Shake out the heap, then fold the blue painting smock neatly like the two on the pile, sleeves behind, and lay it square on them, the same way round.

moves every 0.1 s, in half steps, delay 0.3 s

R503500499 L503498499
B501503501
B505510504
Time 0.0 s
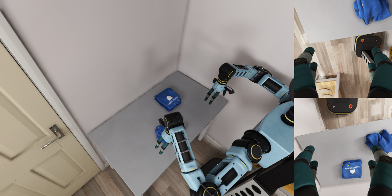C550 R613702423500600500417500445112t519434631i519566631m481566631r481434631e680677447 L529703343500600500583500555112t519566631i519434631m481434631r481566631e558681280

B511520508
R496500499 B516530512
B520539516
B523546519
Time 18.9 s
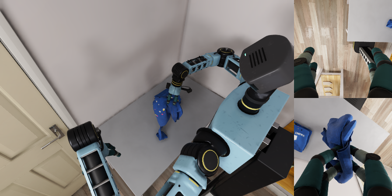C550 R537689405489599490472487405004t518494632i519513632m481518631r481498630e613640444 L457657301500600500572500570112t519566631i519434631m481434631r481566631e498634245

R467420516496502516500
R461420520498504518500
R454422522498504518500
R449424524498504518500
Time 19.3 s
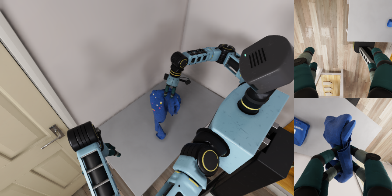C550 R532675407484598485472481406004t518494632i519513632m481518631r481498630e611635444 L457657301500600500572500570112t519566631i519434631m481434631r481566631e497634245

R444426527498504518500
R441430528498504518500
R441434528498504518500
R446444525498502516500
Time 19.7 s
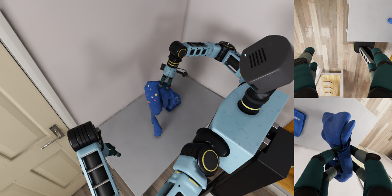C550 R524662411474595484472477407003t518494632i519513632m481518631r481498630e608631443 L458657301500600500572500570112t519566631i519434631m481434631r481566631e497634245

R454452522498502516500
R464462519500502513500
R471468515500502511500
R481476512
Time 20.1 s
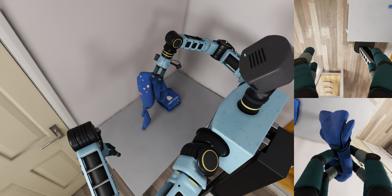C550 R513650415465592484473473408003t518494632i519514632m481518631r481498630e603627441 L457657301500600500572500570112t519566631i519434631m481434631r481566631e497634245

R487484506500502506500e493488495
hold
hold
R504496501
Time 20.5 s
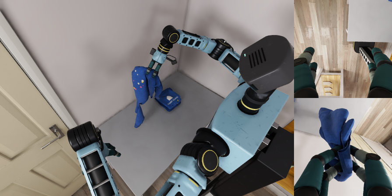C550 R507645418460590484474471408003t518494632i519514632m481518631r481498630e599625440 L457657301500600500572500570112t519566631i519434631m481434631r481566631e498634245

hold
hold
hold
R504500499
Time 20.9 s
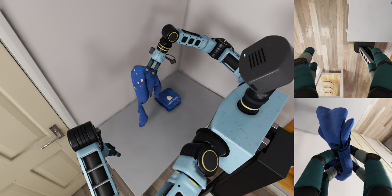C550 R506644419458589484474471408003t518494632i519514632m481518631r481498630e599624440 L457657301500600500572500570112t519566631i519434631m481434631r481566631e497635245

hold
hold
hold
hold
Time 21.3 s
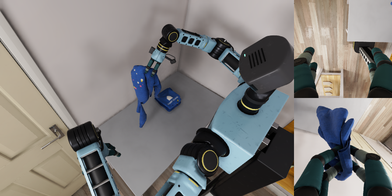C550 R506644419458589484474471408003t518494632i519514632m481518631r481498630e599624440 L457657301500600500572500570112t519566631i519434631m481434631r481566631e497635245

hold
hold
hold
R504624501
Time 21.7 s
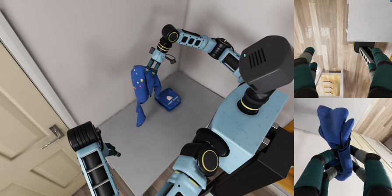C550 R506644419458589484474471408003t518494632i519514632m481518631r481498630e599624440 L457657301500600500572500570112t519566631i519434631m481434631r481566631e497635245

R504730501e529606513
R506724500 L504498501
R509610499
R506420500
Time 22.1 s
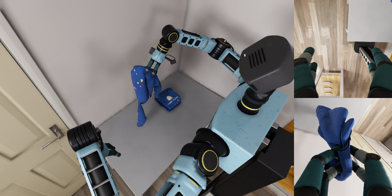C550 R506648419458589484473471408003t518494632i519514632m481518631r481498630e600626440 L457657301500600500572500570112t519566631i519434631m481434631r481566631e497634245

R505284498
R505286493500500500500 L504498495
R507388492e478444490
R503576497e511532504 Le497494501
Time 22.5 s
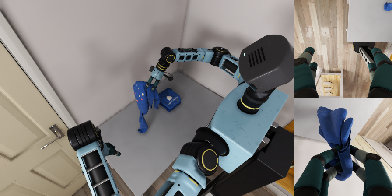C550 R506671420458589484473471408003t518494632i519514632m481518631r481498630e603637441 L457657302500600500572500570112t519566631i519434631m481434631r481566631e498634245

R503712503e530592511
R507710505
R508606501
R507418498
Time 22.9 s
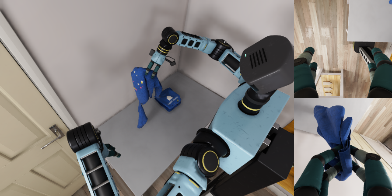C550 R506650418458589484473471408003t518494632i519514632m481518631r481498630e600627440 L457657301500600500572500570112t519566631i519434631m481434631r481566631e498634245

R504282495
R505284493
R506390494e480446491
R504578499e511532506 Le497494503
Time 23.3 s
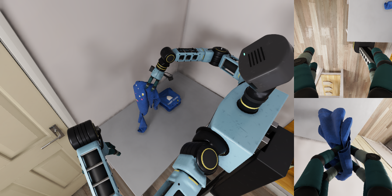C550 R506671420458589483473470408003t518494632i519514632m481518631r481498630e603637441 L457657302500600499572500570112t519566631i519434631m481434631r481566631e498634245

R502714505e530592511
R507710505
R509606499
R506418496
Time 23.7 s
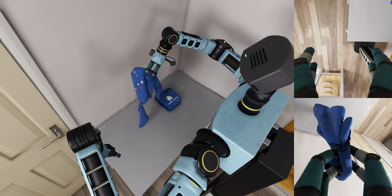C550 R506650418458589484473471408003t518494632i519514632m481518631r481498630e600627440 L457657301500600500572500570112t519566631i519434631m481434631r481566631e498634245

R505282493
R505284493
R506368494r500527480
hold
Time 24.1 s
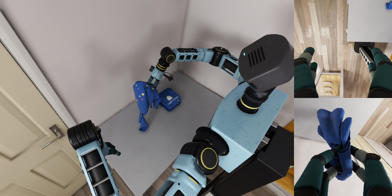C550 R506671420458589483473470408003t518494632i519514632m481518631r481498630e603637441 L457657302500600500572500570112t519566631i519434631m481434631r481566631e498634244

hold
hold
hold
hold
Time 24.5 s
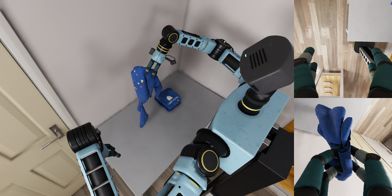C550 R506644418458589484473471408003t518494632i519514632m481518631r481498630e599625440 L457657301500600500572500570112t519566631i519434631m481434631r481566631e498634244

hold
hold
hold
hold
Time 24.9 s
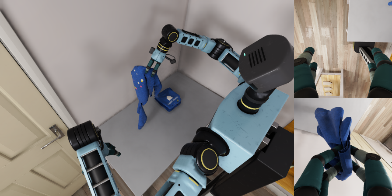C550 R506644419458589483473471408003t518494632i519514632m481518631r481498630e599625440 L457657302500600500572500570112t519566631i519434631m481434631r481566631e498634244

hold
hold
hold
hold
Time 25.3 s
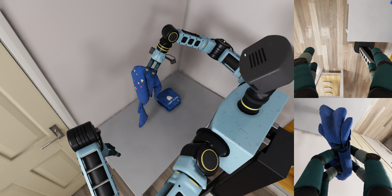C550 R506644419458589484473471408003t518494632i519514632m481518631r481498630e599625440 L457657301500600500572500570112t519566631i519434631m481434631r481566631e498634244

R506498500
R506498500
hold
hold
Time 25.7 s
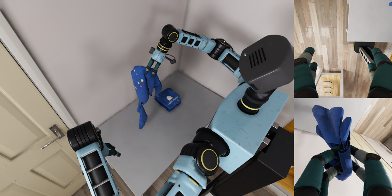C550 R506644419458589484473471408003t518494632i519514632m481518631r481498630e599625440 L457657301500600500572500570112t519566631i519434631m481434631r481566631e498634244

hold
hold
hold
hold
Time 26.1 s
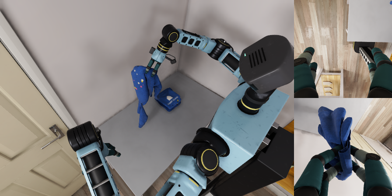C550 R506644419458589484473471408003t518494632i519514632m481518631r481498630e599625440 L457657301500600500572500570112t519566631i519434631m481434631r481566631e498634244

hold
hold
hold
hold
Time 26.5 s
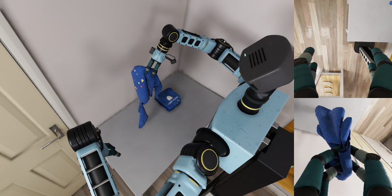C550 R506644419458589484473471408003t518494632i519514632m481518631r481498630e599625440 L457657301500600500572500570112t519566631i519434631m481434631r481566631e498634244

hold
hold
hold
hold
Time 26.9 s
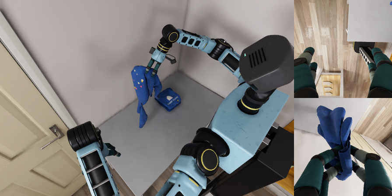C550 R506644419458589484473471408003t518494632i519514632m481518631r481498630e599625440 L457657301500600500572500570112t519566631i519434631m481434631r481566631e498634244

hold
hold
hold
hold
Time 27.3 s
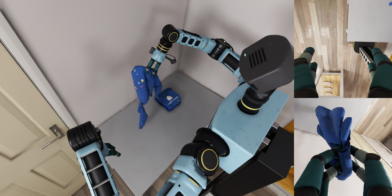C550 R506644419458589484473471408003t518494632i519514632m481518631r481498630e599625440 L457657301500600500572500570112t519566631i519434631m481434631r481566631e498634244

hold
hold
hold
hold
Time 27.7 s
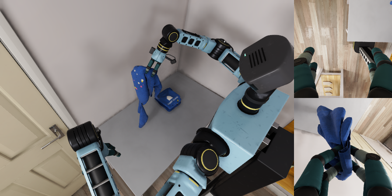C550 R506644419458589484473471408003t518494632i519514632m481518631r481498630e599625440 L457657301500600500572500570112t519566631i519434631m481434631r481566631e498634244

hold
hold
hold
hold
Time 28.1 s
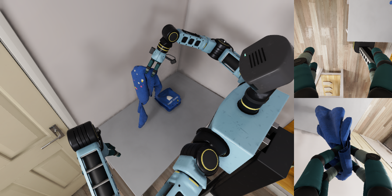C550 R506644419458589484473471408003t518494632i519514632m481518631r481498630e599625440 L457657301500600500572500570112t519566631i519434631m481434631r481566631e498634244

hold
hold
hold
hold
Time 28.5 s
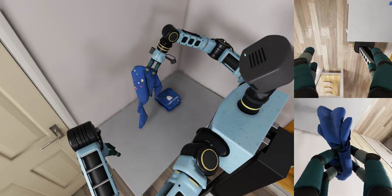C550 R506644419458589484473471408003t518494632i519514632m481518631r481498630e599625440 L457657301500600500572500570112t519566631i519434631m481434631r481566631e498634244

hold
hold
hold
hold
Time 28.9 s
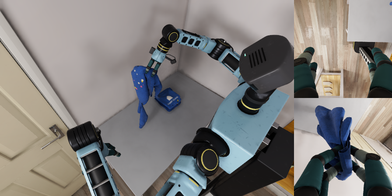C550 R506644419458589484473471408003t518494632i519514632m481518631r481498630e599625440 L457657301500600500572500570112t519566631i519434631m481434631r481566631e498634244

hold
hold
hold
hold
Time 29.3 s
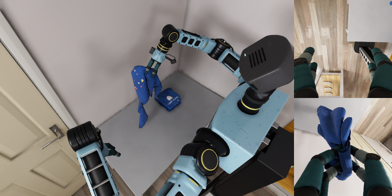C550 R506644419458589484473471408003t518494632i519514632m481518631r481498630e599625440 L457657301500600500572500570112t519566631i519434631m481434631r481566631e498634244

R502498494
R500498487
R497498471498502499500e487490493
R494498457
R489498441496502499500
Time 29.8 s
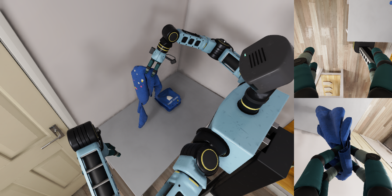C550 R506644419458589484473471408003t518494632i519514632m481518631r481498630e599625440 L457657301500600500572500570112t519566631i519434631m481434631r481566631e498634244

R486498427495502496500
R484498414493504495500
R484498403493504495500
R485500395493506495500
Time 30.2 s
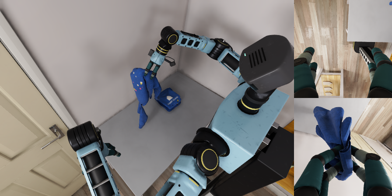C550 R504644413459589483472470409003t518494632i519514632m481518631r481498630e597624438 L457657301500600500572500570112t519566631i519434631m481434631r481566631e498634244

R489500390491506495500
R492500393489506494500
R494500398489506494500e455488460
R497500408489506494500
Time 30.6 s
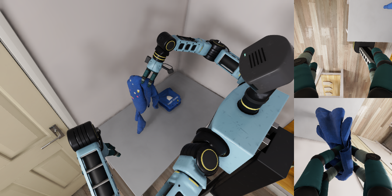C550 R501644397461590481469468411003t518494632i519514632m481518631r481498630e589622434 L457657301500600500572500570112t519566631i519434631m481434631r481566631e498634244

R501500415492506493500
R506502425490506492500
R508502435490506492500
R511504446489506494500
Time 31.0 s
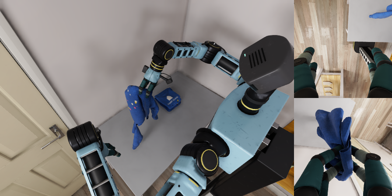C550 R499645379464591478464464414003t518494632i519514632m481518631r481499630e582621427 L457657301500600500572500570112t519566631i519434631m481434631r481566631e498634244

R514504456489506494500
R515504465491506495500
R518506474491506495500
R522516485
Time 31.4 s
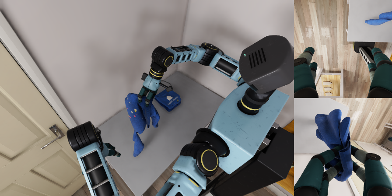C550 R499645368467591474459462417003t518494632i519514632m481518631r481499630e577620423 L457657301500600500572500570112t519566631i519434631m481434631r481566631e498634245

R529532497
R538552512
R549572522e536534541
R558590534e548544549
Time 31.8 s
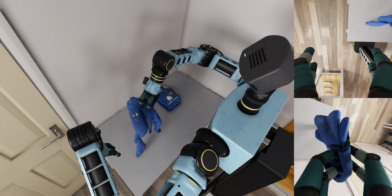C550 R501647362469591471455459420003t518494632i519514632m481518631r481499630e577622422 L457657301500600500572500570112t519566631i519434631m481434631r481566631e498633245

R564602540
R569610546
R570614548
R569612550
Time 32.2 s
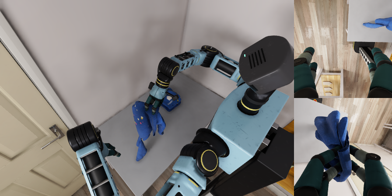C550 R508658365469590471455459421003t518494632i519514632m481518631r481499630e583628429 L457657301500600500572500570112t519566631i519434631m481434631r481566631e497634245

R567608551
R567604551
R565600551
R566596553e584532520
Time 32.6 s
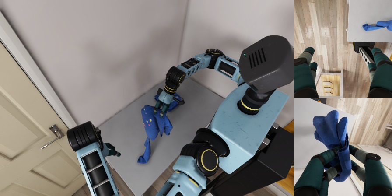C550 R519677373469590470455458421003t518494632i519514632m481518631r481499630e595638437 L457657301500600500572500570112t519566631i519434631m481434631r481566631e498634245

R567596556e586524516
R570598559e590524511
R572598560
R573596562
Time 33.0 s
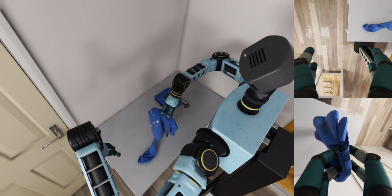C550 R529694382469590470455459421003t518494632i519514632m481518631r481499630e610646442 L457657301500600500572500570112t519566631i519434631m481434631r481566631e498634245

R575594563
R573592564
R573592564501502498500
R569588563
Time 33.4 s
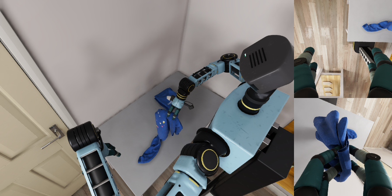C550 R541711392469590470455458421003t518494632i519514632m481518630r481499630e625650443 L457657301500600500572500570112t519566631i519434631m481434631r481566631e498634244

R568584560
R566580560503500499500
R564576559
R562574558503500497500
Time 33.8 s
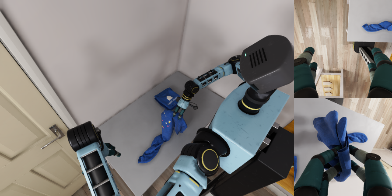C550 R552727403469590470455459421003t518494632i519514632m481518630r481499630e638652442 L457657301500600500572500570112t519566631i519434631m481434631r481566631e498634245

R560572558503502497500e521500495
R560570558505502498500
R558568557505500498500
R556566556503500497500
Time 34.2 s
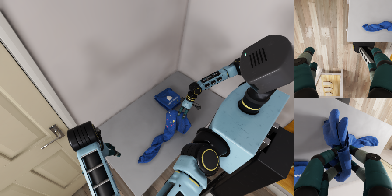C550 R563740413470591471455460421003t518494632i519514632m481518630r481499630e645653440 L457657301500600500572500570112t519566631i519434631m481434631r481566631e498633245

R556566556504500495500
R554562558
R554560556505500498500
R549554554505500498500
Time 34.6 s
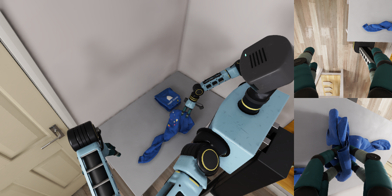C550 R572752423472592472454462420003t518494632i519514632m481518630r481499630e648654439 L457657302500600500572500570112t519566631i519434631m481434631r481566631e498634245

R544548548
R538540541503502497500
R532534535503502497500
R526526528
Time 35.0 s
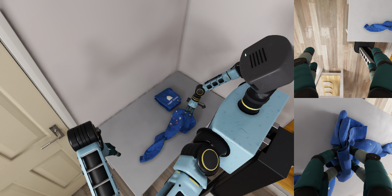C550 R581763432473593474454464419003t518494632i519514632m481518630r481499630e649657438 L458657302500600500572500570112t519566631i519434631m481434631r481566631e498634245

R520520522
R516514514503500499500
R511508510
hold
